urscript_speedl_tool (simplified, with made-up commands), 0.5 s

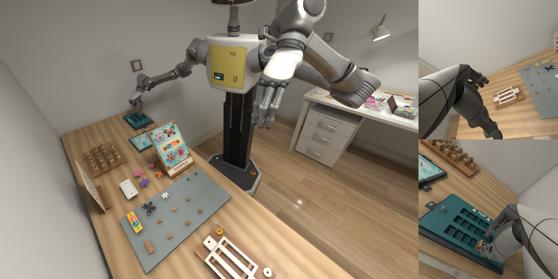R -573 649 1193, 1 100 2, -78 2 -63, 10, tips 16 32 134, 18 69 136, 7 48 67, -11 46 60. L 140 238 410, 0 100 0, 52 0 85, 104, tips 9 10 133, 25 -112 135, 7 -113 135, -11 -113 131. Base. Camera 712, -3 63 78, 100 4 0

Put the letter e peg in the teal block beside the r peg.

right: speedl(in_tool([0.154, 0.138, -0.049, -0.01, 0.01, -0.02]), a=5)
right: rq_move(229)
right: set_thumb([0.000, 0.000, 0.000])
right: set_index([-0.002, 0.000, 0.000])
right: set_middle([-0.001, -0.002, 0.014])
right: set_ring([0.000, -0.003, 0.020])
left: speedl(in_tool([0.000, 0.000, 0.000, 0.00, 0.00, 0.00]), a=5)
left: rq_move(0)
left: set_thumb([0.000, 0.000, 0.000])
left: set_index([0.000, 0.000, 0.000])
left: set_middle([0.000, 0.000, 0.000])
left: set_ring([0.000, 0.000, 0.000])
set_base([0.000, 0.000, 0.000])
